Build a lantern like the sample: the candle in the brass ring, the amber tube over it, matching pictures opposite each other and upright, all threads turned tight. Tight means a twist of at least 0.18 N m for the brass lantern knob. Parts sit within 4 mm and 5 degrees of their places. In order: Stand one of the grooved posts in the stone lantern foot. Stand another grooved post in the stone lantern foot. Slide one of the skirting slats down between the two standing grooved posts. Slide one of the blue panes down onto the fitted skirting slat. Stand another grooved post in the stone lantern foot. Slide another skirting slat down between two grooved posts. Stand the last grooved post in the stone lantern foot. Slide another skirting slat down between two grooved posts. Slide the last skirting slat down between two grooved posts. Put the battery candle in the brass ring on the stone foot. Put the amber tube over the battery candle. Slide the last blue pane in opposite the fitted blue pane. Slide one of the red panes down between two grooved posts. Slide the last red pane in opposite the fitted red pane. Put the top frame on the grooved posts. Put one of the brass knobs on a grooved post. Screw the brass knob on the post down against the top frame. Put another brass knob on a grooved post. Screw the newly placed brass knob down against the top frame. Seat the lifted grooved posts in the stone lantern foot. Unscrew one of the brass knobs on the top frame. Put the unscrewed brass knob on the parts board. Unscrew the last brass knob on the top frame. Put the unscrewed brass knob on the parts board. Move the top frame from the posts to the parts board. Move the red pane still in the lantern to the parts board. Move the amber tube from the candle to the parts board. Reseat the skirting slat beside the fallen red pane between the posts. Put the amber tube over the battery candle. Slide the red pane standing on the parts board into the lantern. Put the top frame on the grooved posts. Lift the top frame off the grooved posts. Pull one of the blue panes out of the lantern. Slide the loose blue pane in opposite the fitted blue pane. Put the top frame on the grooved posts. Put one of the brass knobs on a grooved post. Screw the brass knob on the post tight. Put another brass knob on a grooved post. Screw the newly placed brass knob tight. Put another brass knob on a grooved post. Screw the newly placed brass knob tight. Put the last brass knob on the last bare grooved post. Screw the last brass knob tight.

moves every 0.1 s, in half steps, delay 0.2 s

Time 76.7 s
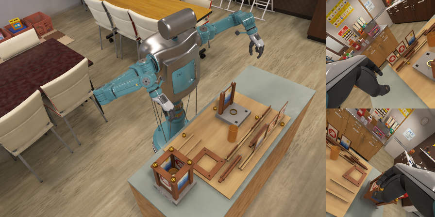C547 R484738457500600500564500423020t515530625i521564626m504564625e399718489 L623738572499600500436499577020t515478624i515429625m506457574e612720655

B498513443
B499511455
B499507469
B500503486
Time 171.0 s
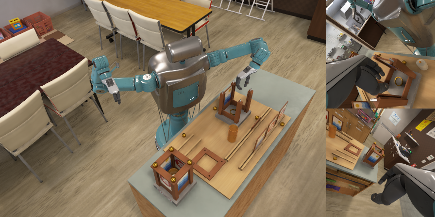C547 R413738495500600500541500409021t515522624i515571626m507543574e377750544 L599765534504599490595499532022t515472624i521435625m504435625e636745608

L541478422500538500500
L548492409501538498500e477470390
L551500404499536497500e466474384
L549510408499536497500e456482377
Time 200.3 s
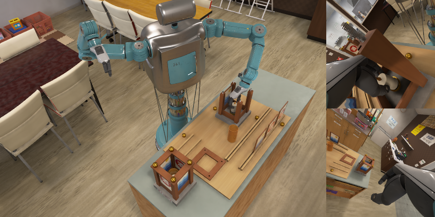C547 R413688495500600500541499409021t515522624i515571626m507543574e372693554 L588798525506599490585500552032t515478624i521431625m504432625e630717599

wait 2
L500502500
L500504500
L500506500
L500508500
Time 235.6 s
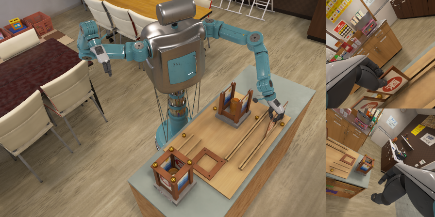C547 R413688495500600500541499409021t515522624i515571626m507543574e372693554 L634787481500600500428500570000t515462624i521447625m505447626e616709566

hold
hold
L500500500
hold
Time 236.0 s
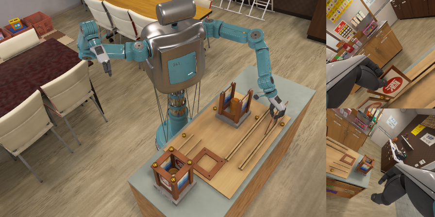C547 R413688495500600500541499409021t515522624i515571626m507543574e372693554 L634782482500600500428500570000t516462624i521447625m505448626e617706567

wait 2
L495472507500514500500e511476517
L490444515498528499500e524462537
L488430521498534499500e528458550
L484434524500536500500i499510495m500509495e525466551
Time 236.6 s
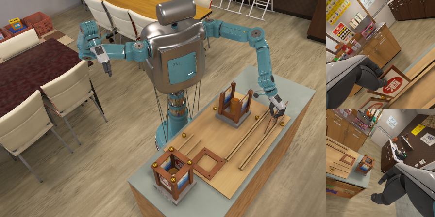C547 R413688495500600500541500409021t515522624i515571626m507543574e372693554 L634778482500600500433500574000t516462624i521447625m505448626e618705568

L485434522500538500500e521466549
L484436524498538499500
L483438528498536499500
L480440529499536502500
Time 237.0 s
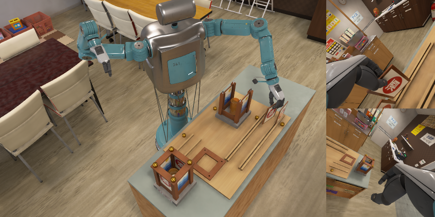C547 R413688495501600500541499409021t515522624i515571626m507543574e372693554 L631764487501600499455502589000t516462624i521446625m504448626e623697579

L480442529499536502500
L479446531498538499500
L478450534498538499500
L475452537500536500500
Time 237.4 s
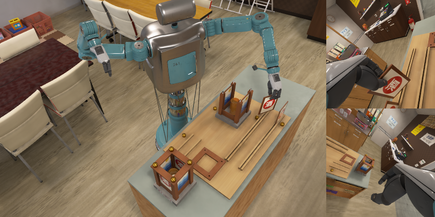C547 R413688495500600500541499409021t515522624i515571626m507543574e372693554 L626751493500600497480503598000t516462624i521446625m504448626e627693589

L474456539500536500500
L472460543500538500500t500482493i499510496m501509495
L471464547500538500500
L468468550498536499500e504500538
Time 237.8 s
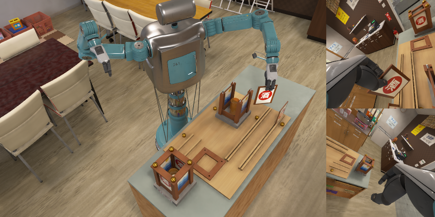C547 R413688495501600500541499409021t515522624i515571626m507543574e372693554 L621742501500600496508504600000t516462624i521446625m504448626e629693598

L464474553498536499500e504500540
L461480556500536500500
L460482557500538500500
L461484560500538500500
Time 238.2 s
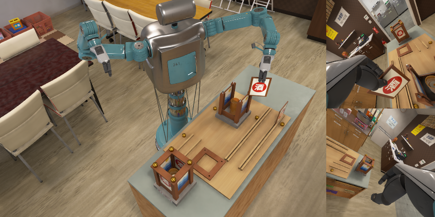C547 R413688495500600500541499409021t515522624i515571626m507543574e372693554 L614735512500600494534505594000t516462624i521446625m504448625e630693607

L461486562500536500500
L459488561500536500500
L460494557500536500500
L464504553500532500500
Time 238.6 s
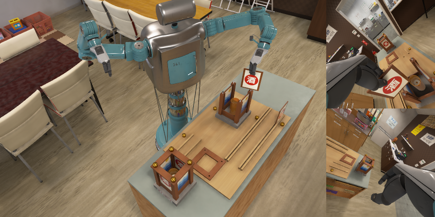C547 R413688495500600500541499409021t515522624i515571626m507543574e372693554 L605732525499600494558506581000t516462624i521446625m504448625e631696615

L475522537500522500500
L486536520500512500500
L495528507
L499512502502502501500
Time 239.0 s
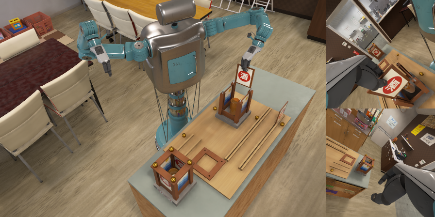C547 R413688495500600500541499409021t515522624i515571626m507543574e372693554 L599734535498600493573506568000t516462624i521446625m504448625e631699621

hold
hold
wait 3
L500500500501504498500t500483494m500510494
L503500499503508497500
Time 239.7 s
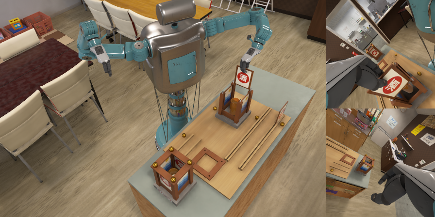C547 R413688495500600500541499409021t515522624i515571626m507543574e372693554 L598737535498600494574506566000t516462624i521446625m504448625e631700621

L503504499
L501506498
hold
hold
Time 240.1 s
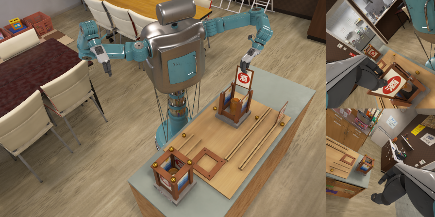C547 R413688495500600500541499409021t515522624i515571626m507543574e372693554 L599737535499600496577504564000t516462625i521446625m503449625e631699620

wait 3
L500496500503502499500
L498492499505506498500t499482493e500488489
L498494499507508498500e500484485
L498500499507506498500
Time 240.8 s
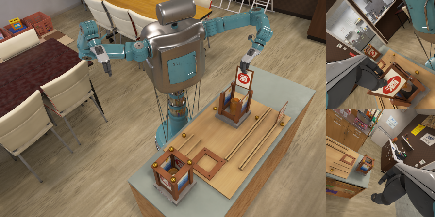C547 R413688495500600500541499409021t515522624i515571626m507543574e372693554 L599737535499600496577503564000t516462625i521446625m503449625e631699619

L500506500504504500500
L500508500
hold
hold
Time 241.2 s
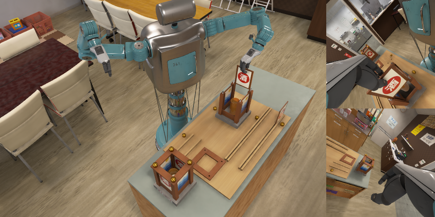C547 R413688495500600500541499409021t515522624i515571626m507543574e372693554 L598737535500600501580500560000t515462625i521446625m503449625e631697617

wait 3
L500502500
L500504500
L500508500t498483494m502510495
L500510500
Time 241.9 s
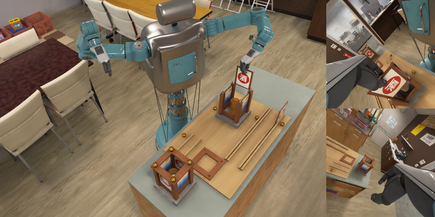C547 R413688495500600500541499409021t515522624i515571626m507543574e372693554 L598738535500600501580500560000t515462625i521446625m503449625e631697616

hold
hold
hold
hold
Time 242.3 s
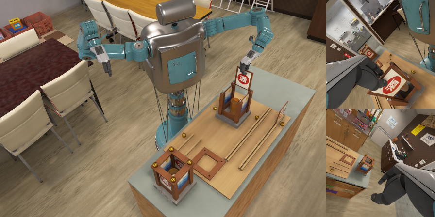C547 R413688495500600500541499409021t515522624i515571626m507543574e372693554 L598739535500600501580500560000t515462625i521446625m503449625e631698617

hold
L500530500
L500560500
L500578500
L500580500
L499582502
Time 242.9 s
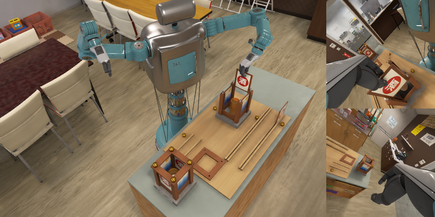C547 R413688495500600500541499409021t515522624i515571626m507543574e372693554 L598746535500600501580500560000t515462625i521447625m504449625e631699617

L500580500
L500570500498498499500e501510492
L500554500
L500540500
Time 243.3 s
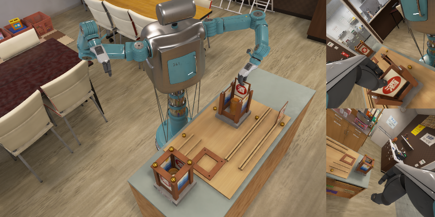C547 R413688495500600500541499409021t515522624i515571626m507543574e372693554 L598763535500600501580500560000t515462625i521447625m504449625e631704616

L500534500
L500520500
hold
hold
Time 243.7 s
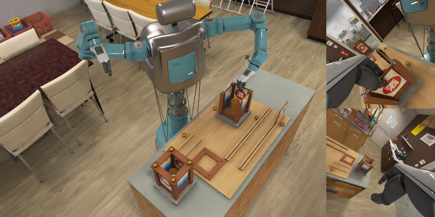C547 R413688495500600500541499409021t515522624i515571626m507543574e372693554 L598773535500600500580500561000t515462625i521447625m504449625e632705615

Lt498486495i499507497m501507496
Lt499495499i500502499m500502499
Lt500501500i500499500m500499500
Lt500501500i500499500m500499500
Lt500502500i500498500m500498500
Lt500502500i500498500m500498500
Lt500505500i500494500m500493500
Lt500507499i500492500m500489500
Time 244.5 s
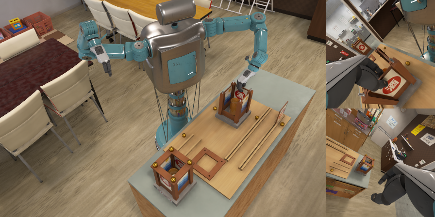C547 R413688495500600500541499409021t515522624i515571626m507543574e372693554 L598774535500600500580500561005t515465625i521444625m503447625e632706614

Lt500505499
hold
Lm501498500
hold
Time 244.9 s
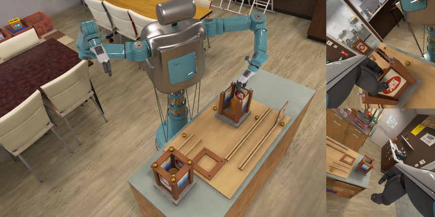C547 R413688495500600500541499409021t515522624i515571626m507543574e372693554 L598774535500600500580500561019t515471624i521437625m503437625e632706614

hold
hold
L501468498t500501500i500499500m500499500
L506438496501496498500
L521436489500482500500
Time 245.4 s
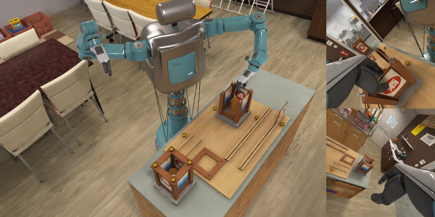C547 R413688495500600500541499409021t515522624i515571626m507543574e372693554 L598773535500600500580500560020t515471624i521436625m504436625e632706614

L537454482500470500500
L547466478500464500500
L547474478500462500500
L548480476500462500500
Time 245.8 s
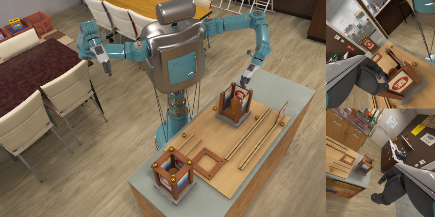C547 R413688495500600500541499409021t515522624i515571626m507543574e372693554 L604761532500600500570500572022t515472624i521435625m504435625e631703617

L551486475500462500500
L553490474500462500500
L553492474500462500500e502490494
L553494474501462498500e501490492
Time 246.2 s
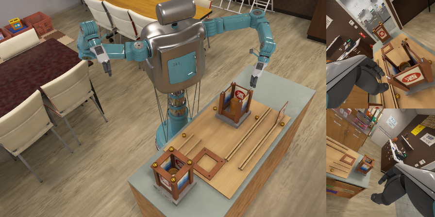C547 R413688495500600500541499409021t515522624i515571626m507543574e372693554 L614757527500600501547500588022t515472624i521435625m504435625e631703618

L553496476501462498500e500492489
L553500476500462500500e501496487
L553500474498462499500e498494482
L553504474499462497500e499492480
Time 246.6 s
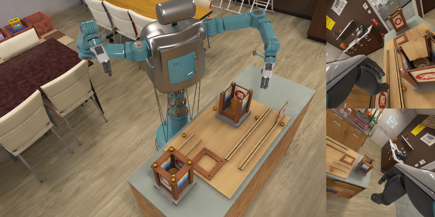C547 R413688495500600500541499409021t515522624i515571626m507543574e372693555 L626756522500600501520499598022t515472624i521435625m504435625e631701616

L553506476501462498500
L551510475500462500500
L548512476498462499500
L546518477498462499500
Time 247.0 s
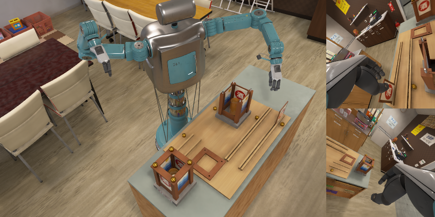C547 R413688495500600500541499409021t515522624i515571626m507543574e372693554 L637757516500600501492499600022t515472624i521435625m504435625e631699612

L543522478500462500500
L540528481501462498500
L537534482501462498500
L534542483500462500500
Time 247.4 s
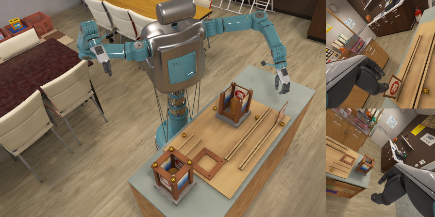C547 R413688495500600500541499409021t515522624i515571626m507543574e372693554 L647761511499600501464499593022t515472624i521435625m504435625e631699606

L534546483500462500500e494506461
L532554485499464497500e492508454
L527560485499466497500
L519564490500476500500
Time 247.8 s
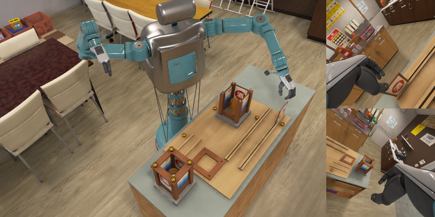C547 R413688495500600500541499409021t515522624i515571626m507543574e372693554 L654770508499600501440499580022t515472624i521435625m504435625e630701598

L512562496500486500500
L505538498
L501512498498498499500
hold
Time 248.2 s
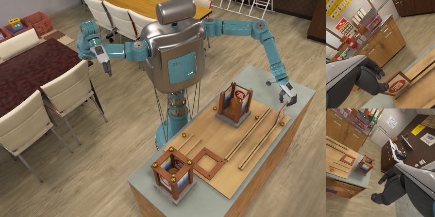C547 R413688495500600500541499409021t515522624i515571626m507543574e372693554 L658783506500600501428499570022t515472624i521435625m504435625e628706590

hold
hold
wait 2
L500518500
L500536500
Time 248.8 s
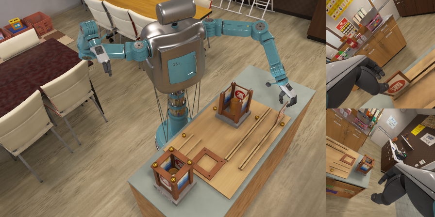C547 R413688495500600500541499409021t515522624i515571626m507543574e372693554 L658784506500600500428500569022t515472624i521435625m504435625e628706589

L500542500
L500536500
L498524499
hold
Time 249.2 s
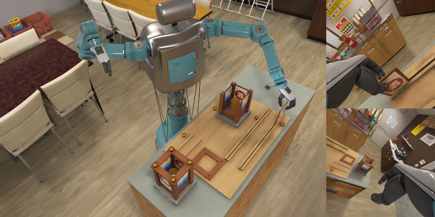C547 R413688495500600500541499409021t515522624i515571626m507543574e372693554 L658790506500600500428500569022t515472624i521435625m504435625e628709588

L500500500
Lt500498500i500501500m500503500
Lt500496500i500504500m500505500
Lt500496500
Lt500496500i500504500m500505500
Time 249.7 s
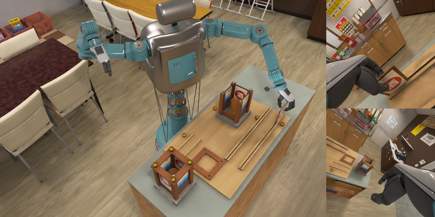C547 R413688495500600500541499409021t515522624i515571626m507543574e372693554 L658792506500600500428500569022t515472624i521435625m504435625e627711587

Lt500497500i500504500m500505500
Lt500497500i500504500m500505500
Lt500497500i500504500m500505500
Lt500496500i500504500m500505500
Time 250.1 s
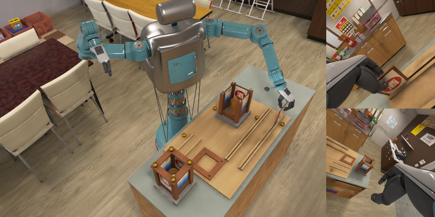C547 R413688495500600500541499409021t515522624i515571626m507543574e372693554 L658792506500600500428500569011t515467624i521440625m504442625e627711587

Lt500496500i500504500m500505500
Lt500501500i500504500m500501500
Li500505500
Lt500496499i500501500m500503499
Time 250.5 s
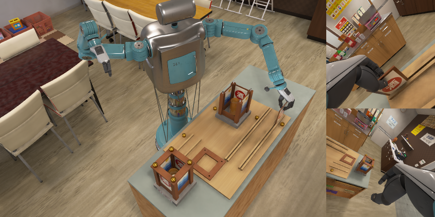C547 R413688495500600500541499409021t515522624i515571626m507543574e372693554 L658792506500600500428500569004t515464624i521445625m504446626e627711587

Lt501487497i499504498m500505498
Lt502481494i499508496m500507497
Lt502481493i499510495m500507496
Li499511495m501509496
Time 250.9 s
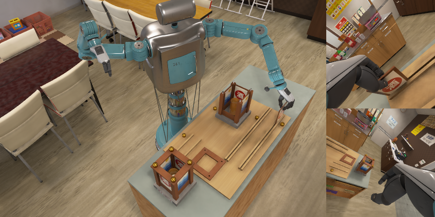C547 R413688495500600500541499409021t515522624i515571626m507543574e372693554 L658792506500600500428500569002t515464624i521447625m504447626e627711587

hold
hold
L500480500i499510496
L500460500e504474506
L500450500e505470510
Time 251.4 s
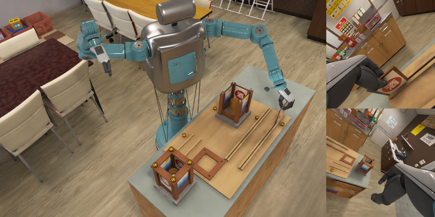C547 R413688495500600500541499409021t515522624i515571626m507543574e372693554 L658792506500600500428500570000t515462624i521448625m505448626e627711587

L500456500
L500474500
hold
hold
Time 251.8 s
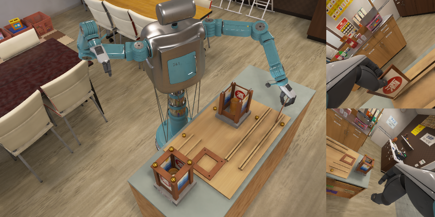C547 R413688495500600500541499409021t515522624i515571626m507543574e372693554 L658784506500600500428500569000t516462624i520447625m505448626e628706589

L500500500
hold
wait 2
L489468500500514500500
L478436502500528500500t500483494i500511495
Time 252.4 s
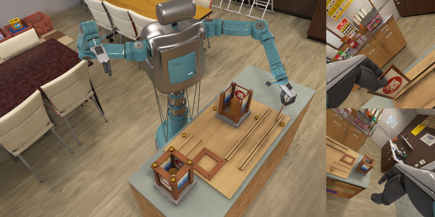C547 R413688495500600500541499409021t515522624i515571626m507543574e372693554 L658782506500600500428500569000t516462624i520447625m505448626e628706590

L471418504498534499500
L468420505498536499500
L464422503500538500500
L463424502500540500500
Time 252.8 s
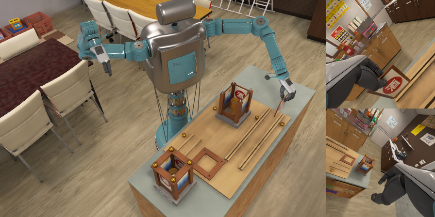C547 R413688495500600500541499409021t515522624i515571626m507543574e372693554 L654772506500600500440500580000t516462624i521447625m505448626e630702595

L460426504500540500500e499476523
L457430505499538502500
L453436505499538502500
L451442504498538499500
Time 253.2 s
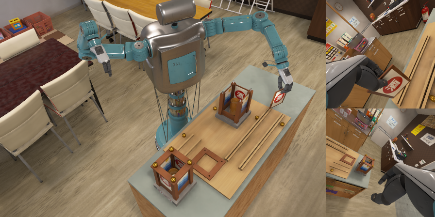C547 R413688495500600500541499409021t515522624i515571626m507543574e372693554 L646755507501600499465501594000t516462624i522447625m505448626e630697602

L447446505498538499500
L444450506500538500500
L440454504500538500500
L436460505500538500500
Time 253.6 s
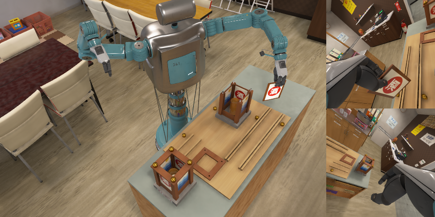C547 R413688495500600500541499409021t515522624i515571626m507543574e372693554 L636742508500600498493502600000t516462624i522447625m505448626e630695605

L431468505499538502500
L426474508499538502500e497488497
L420482507500538500500
L415488508498538499500
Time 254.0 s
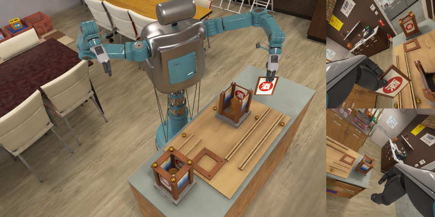C547 R413688495500600500541499409021t515522624i515571626m507543574e372693554 L622734509500600497521503598000t516462624i522447625m505448626e630693605

L411494508497538501500
L408494509499538502500
L408496509500538500500i499510496m500509495
L411498508500538500500e493486474
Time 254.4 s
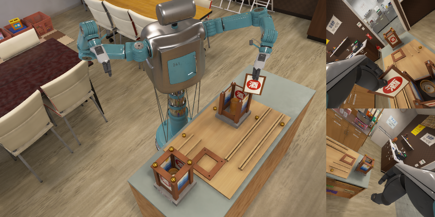C547 R413688495500600500541499409021t515522624i515571626m507543574e372693554 L604731511499600496547504588000t516462624i522447625m505448626e630692603

L415504508499536502500
L427512506499532502500
L451530504500522500500
L473540502500510500500
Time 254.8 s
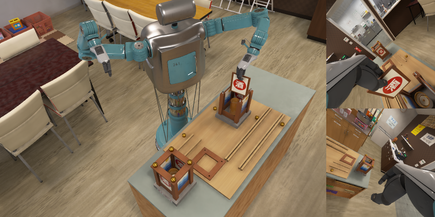C547 R413688495500600500541499409021t515522624i515571626m507543574e372693554 L585730513498600496570504571000t516462624i522447625m505448626e628690597

L490530503
hold
hold
hold
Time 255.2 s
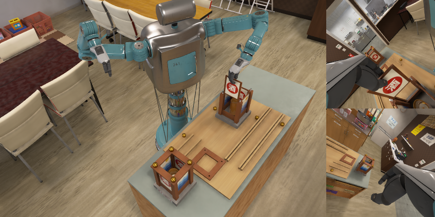C547 R413688495500600500541499409021t515522624i515571626m507543574e372693554 L577737514498600496577504564000t516462624i522447625m505448626e628692594

L501500498
hold
hold
hold
hold
